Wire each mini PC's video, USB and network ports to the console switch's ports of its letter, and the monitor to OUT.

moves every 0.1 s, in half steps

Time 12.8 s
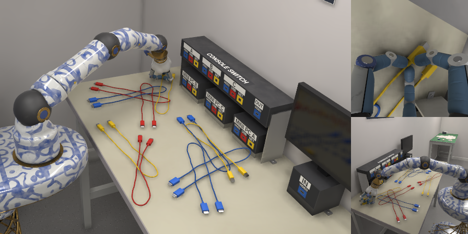C532 R502729685511586549594475523011t500489633i516508632m490506633e450653590

Rt500504500
Rt500500499m501500500
Rt500504497i494498497m505497495
Ri494497497
R500498500m505497496
R499492498
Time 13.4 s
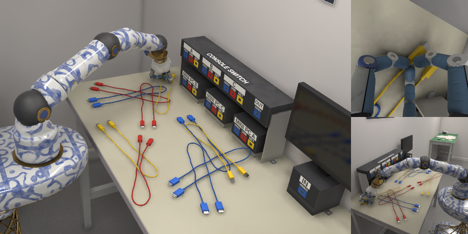C532 R502729685511586549594475523006t500491632i513507630m492505632e450653590

R499484498
R498474494i497499500m505496497
R500462490t500504497i497499499m506496496
R500456487t500505497m506495495
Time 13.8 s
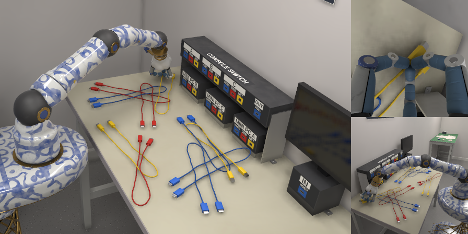C532 R502724684511587549594475523003t500491632i510506629m493506632e450649589

R498458488i497498499m507494495
R498466491i499499500m506495496
R499482496
hold
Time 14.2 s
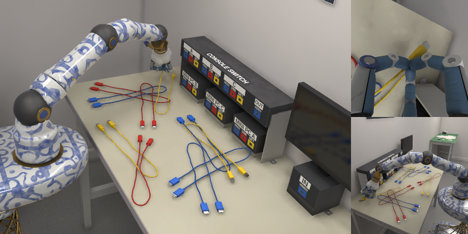C532 R502717682511586549594475523002t500492632i508505629m493506633e449644587

R500500500t500505497
hold
R499496498
R493484495
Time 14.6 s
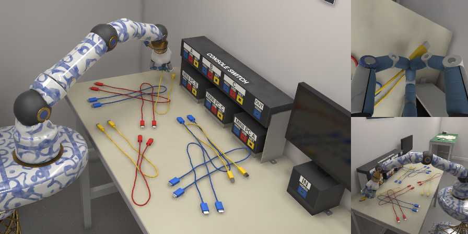C532 R502716682511587549594475523001t500492632i508505629m493506633e449644587

R486472488
R483466465500510500500
R484468438501524502500
R494478413503536500500t500505497i499499500m507493495
